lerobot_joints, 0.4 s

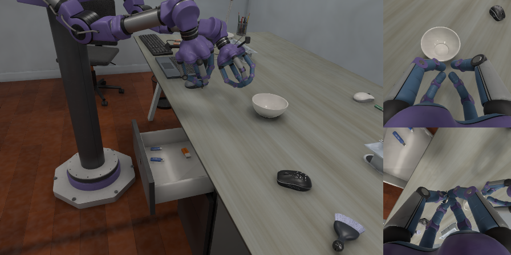R joints 44 -10 66 44 -117 8, 760 -94 335, 22 23 -95, 74 59 32, 0, tips 0 -12 174, 16 -2 176, 7 3 174, -6 8 175. L joints 38 -8 57 21 -60 139, 874 112 280, 68 -21 -70, 32 -78 55, 24, tips 0 26 174, 18 0 172, 0 -18 172, -18 0 172. Camera 1118 -981 756, -34 76 -55, 90 43 5
{"right_j1.pos": 43.5, "right_j2.pos": -10.3, "right_j3.pos": 65.8, "right_j4.pos": 44.0, "right_j5.pos": -117.2, "right_j6.pos": 7.7, "right_grip.pos": 0, "right_thumb_x.pos": 0.0, "right_thumb_y.pos": -11.7, "right_thumb_z.pos": 174.2, "right_index_x.pos": 16.1, "right_index_y.pos": -1.8, "right_index_z.pos": 175.7, "right_middle_x.pos": 7.0, "right_middle_y.pos": 2.7, "right_middle_z.pos": 174.2, "right_ring_x.pos": -6.0, "right_ring_y.pos": 8.4, "right_ring_z.pos": 175.5, "left_j1.pos": 38.2, "left_j2.pos": -8.3, "left_j3.pos": 57.2, "left_j4.pos": 21.2, "left_j5.pos": -60.0, "left_j6.pos": 139.5, "left_grip.pos": 12, "left_thumb_x.pos": 0.0, "left_thumb_y.pos": 25.9, "left_thumb_z.pos": 174.3, "left_index_x.pos": 17.8, "left_index_y.pos": 0.1, "left_index_z.pos": 172.3, "left_middle_x.pos": -0.2, "left_middle_y.pos": -17.7, "left_middle_z.pos": 172.3, "left_ring_x.pos": -18.4, "left_ring_y.pos": 0.0, "left_ring_z.pos": 172.1}

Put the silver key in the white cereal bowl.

{"right_j1.pos": 45.6, "right_j2.pos": -13.8, "right_j3.pos": 63.8, "right_j4.pos": 37.1, "right_j5.pos": -117.1, "right_j6.pos": 5.3, "right_grip.pos": 0, "right_thumb_x.pos": 0.0, "right_thumb_y.pos": 0.3, "right_thumb_z.pos": 166.2, "right_index_x.pos": -8.9, "right_index_y.pos": 0.3, "right_index_z.pos": 159.7, "right_middle_x.pos": 0.0, "right_middle_y.pos": -18.3, "right_middle_z.pos": 157.2, "right_ring_x.pos": 18.0, "right_ring_y.pos": 0.4, "right_ring_z.pos": 157.5, "left_j1.pos": 39.0, "left_j2.pos": -8.6, "left_j3.pos": 53.7, "left_j4.pos": 15.0, "left_j5.pos": -51.2, "left_j6.pos": 138.1, "left_grip.pos": 23, "left_thumb_x.pos": 0.0, "left_thumb_y.pos": 31.9, "left_thumb_z.pos": 179.3, "left_index_x.pos": 31.9, "left_index_y.pos": 0.1, "left_index_z.pos": 179.3, "left_middle_x.pos": -0.2, "left_middle_y.pos": -32.5, "left_middle_z.pos": 179.3, "left_ring_x.pos": -31.8, "left_ring_y.pos": 0.0, "left_ring_z.pos": 178.9}
